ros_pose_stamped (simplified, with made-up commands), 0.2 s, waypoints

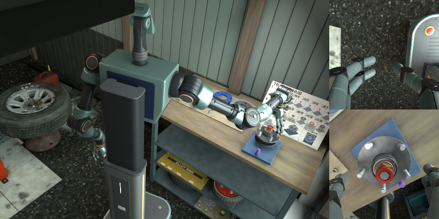R 453 -653 1013, 0 0 -100, -70 -71 0, 126, tips 0 -75 145, 12 74 146, -12 74 147. L 104 330 594, -2 12 -99, -8 -99 -12, 30, tips 0 24 145, 12 -23 147, -12 -23 147. Base. Camera -902 -478 2028, 74 27 -62, 38 -92 6
right_pose: {position: {x: 0.4530, y: -0.6532, z: 1.0129}, orientation: {x: -0.926, y: 0.378, z: 0.002, w: 0.001}}
right_gripper: {position: 0.1261}
right_thumb: {thumb_x: 0.0000, thumb_y: -0.0747, thumb_z: 0.1454}
right_index: {index_x: 0.0115, index_y: 0.0743, index_z: 0.1464}
right_middle: {middle_x: -0.0115, middle_y: 0.0742, middle_z: 0.1466}
left_pose: {position: {x: 0.1044, y: 0.3298, z: 0.5939}, orientation: {x: -0.997, y: 0.041, z: 0.011, w: 0.061}}
left_gripper: {position: 0.0295}
left_thumb: {thumb_x: 0.0000, thumb_y: 0.0240, thumb_z: 0.1454}
left_index: {index_x: 0.0115, index_y: -0.0227, index_z: 0.1467}
left_middle: {middle_x: -0.0115, middle_y: -0.0227, middle_z: 0.1467}
base: {forward: 0.0000, left: 0.0000, turn_left: 0.000}

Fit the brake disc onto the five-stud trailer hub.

right_pose: {position: {x: 0.4523, y: -0.6500, z: 1.0188}, orientation: {x: -0.928, y: 0.374, z: 0.002, w: 0.001}}
right_gripper: {position: 0.1195}
right_thumb: {thumb_x: 0.0000, thumb_y: -0.0662, thumb_z: 0.1455}
right_index: {index_x: 0.0115, index_y: 0.0658, index_z: 0.1464}
right_middle: {middle_x: -0.0115, middle_y: 0.0657, middle_z: 0.1466}
left_pose: {position: {x: 0.1046, y: 0.3296, z: 0.5939}, orientation: {x: -0.997, y: 0.041, z: 0.011, w: 0.061}}
left_gripper: {position: 0.0297}
left_thumb: {thumb_x: 0.0000, thumb_y: 0.0243, thumb_z: 0.1455}
left_index: {index_x: 0.0115, index_y: -0.0230, index_z: 0.1468}
left_middle: {middle_x: -0.0115, middle_y: -0.0230, middle_z: 0.1468}
